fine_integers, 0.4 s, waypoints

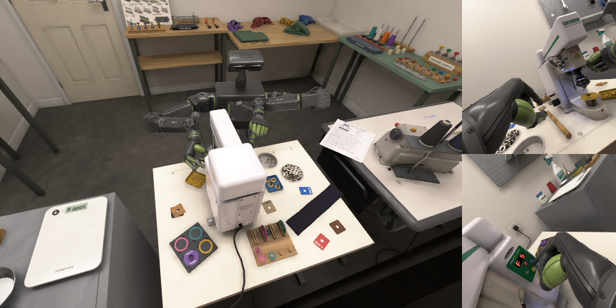R 611 -212 899, 75 63 -18, 64 -76 0, 0, tips 21 44 80, 18 48 125, 6 44 74, -10 40 66, -22 39 60. L 445 -4 867, 70 -30 -64, -68 -3 -73, 4, tips 15 -33 125, 16 -61 125, 6 -43 74, -10 -40 66, -22 -39 60. Base. Camera 1117 -191 1515, -67 10 -73, 10 99 4
61102,-21228,89873,-20004,-7300,-16603,0,2102,4428,8017,1757,4819,12471,598,4357,7445,-1009,4030,6634,-2244,3857,5963,44501,-435,86720,-17181,19064,-10864,449,1534,-3277,12461,1560,-6112,12538,638,-4341,7440,-974,-4039,6632,-2159,-3916,5992,0,0,0

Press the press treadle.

50901,-31625,85411,-18401,-10768,-13665,0,2055,4430,8045,1714,4904,12459,611,4326,7526,-1011,4030,6626,-2242,3858,5955,44479,-459,86734,-17185,19060,-10872,428,1521,-3251,12429,1547,-6053,12506,635,-4329,7437,-979,-3972,6580,-2142,-3916,6000,18,14,7
